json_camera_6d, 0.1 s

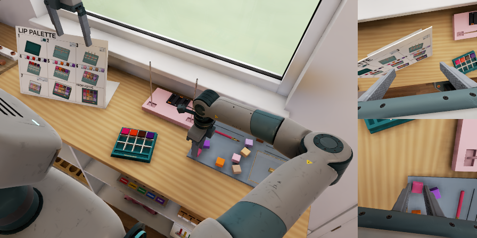R 73 122 933, -6 65 75, 55 -61 57, 35. L -398 -311 894, -6 65 75, 89 38 -26, 128. Base. Camera 813, 6 -65 -76
{"right": {"position": [0.073, 0.122, 0.933], "rotation": [-0.835, -0.446, 0.324, 0.548, -0.611, 0.571], "gripper": 0.035}, "left": {"position": [-0.398, -0.311, 0.894], "rotation": [0.452, -0.656, 0.605, 0.890, 0.377, -0.256], "gripper": 0.128}, "base": [0.000, 0.000, 0.000]}

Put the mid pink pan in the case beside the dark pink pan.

{"right": {"position": [0.073, 0.122, 0.934], "rotation": [-0.835, -0.445, 0.325, 0.548, -0.610, 0.572], "gripper": 0.000}, "left": {"position": [-0.398, -0.311, 0.894], "rotation": [0.452, -0.655, 0.606, 0.890, 0.378, -0.255], "gripper": 0.128}, "base": [0.000, 0.000, 0.000]}
